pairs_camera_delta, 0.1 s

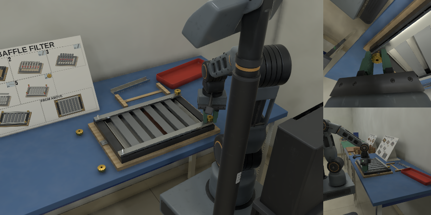R 173 35 1236, -1 83 55, -100 -2 2, 23. Base. Camera 766, 1 -83 -56

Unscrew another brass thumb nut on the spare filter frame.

position x=+1 y=-1 z=+1 rotation rx=+0.0 ry=+0.4 rz=+0.3 grip=+15 | base forward=+0 left=+0 turn_left=+0.0
